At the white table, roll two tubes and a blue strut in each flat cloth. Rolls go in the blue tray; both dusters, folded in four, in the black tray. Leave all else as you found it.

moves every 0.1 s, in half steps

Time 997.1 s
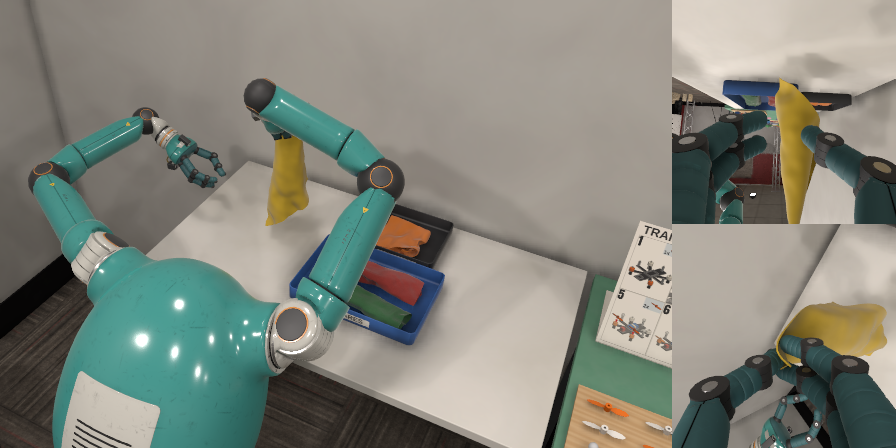C539 R482700583515570570519567429000t500493646i512505648m488500646e533684505 L436754603580547461544500590028t500523646i512478647m488478647e342736568

hold
hold
hold
hold
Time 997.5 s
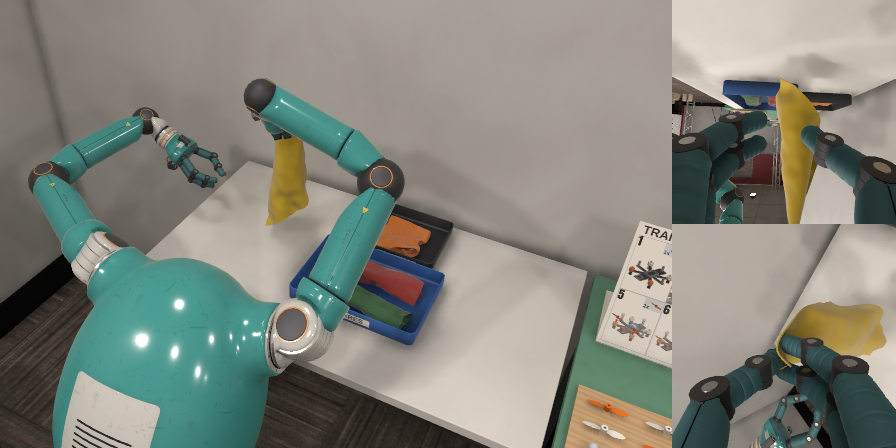C539 R482700583515570570519567429000t500493646i512505648m488500646e533684505 L436754603580547461544500590028t500523646i512478647m488478647e342736568

hold
hold
hold
hold
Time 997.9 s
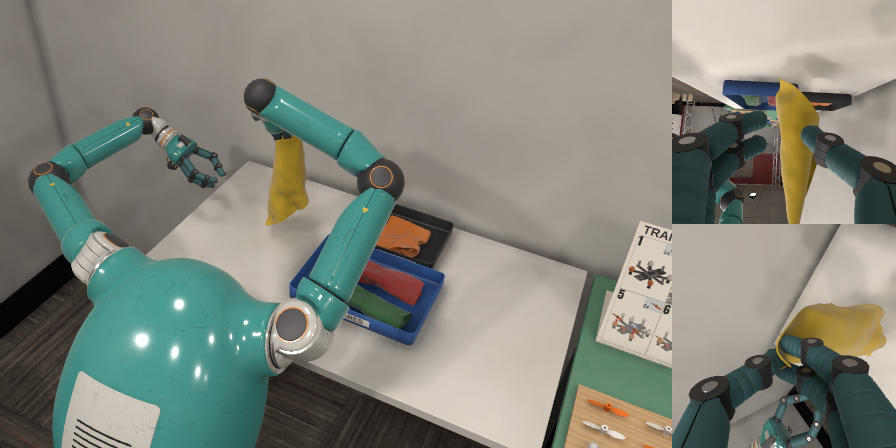C539 R482700583515570570519567429000t500493646i512505648m488500646e533684505 L436754603580547461544500590028t500523646i512478647m488478647e342736568

hold
hold
hold
hold
hold
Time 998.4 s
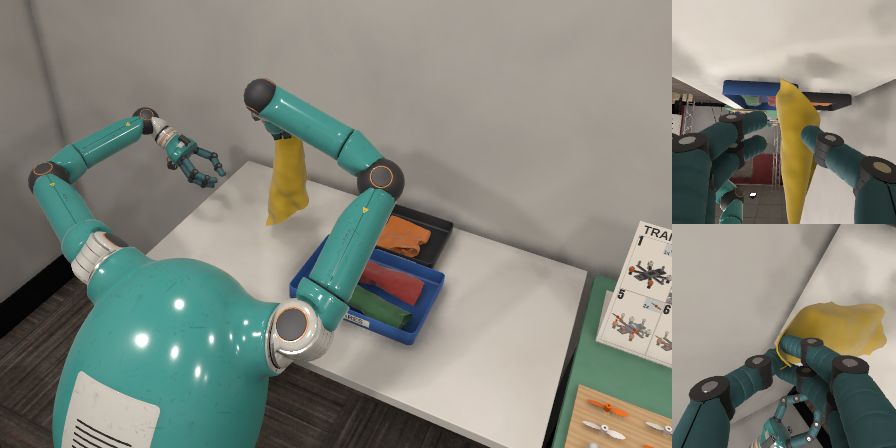C539 R482700583515570570519567429000t500493646i512505648m488500646e533684505 L436754603580547461544500590028t500523646i512478647m488478647e342736568

hold
hold
hold
hold
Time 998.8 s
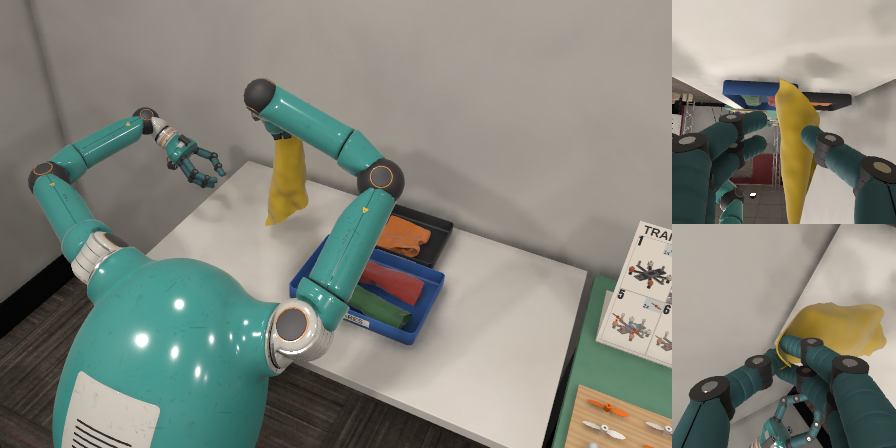C539 R482700583515570570519567429000t500493646i512505648m488500646e533684505 L436754603580547461544500590028t500523646i512478647m488478647e342736568

hold
hold
hold
hold
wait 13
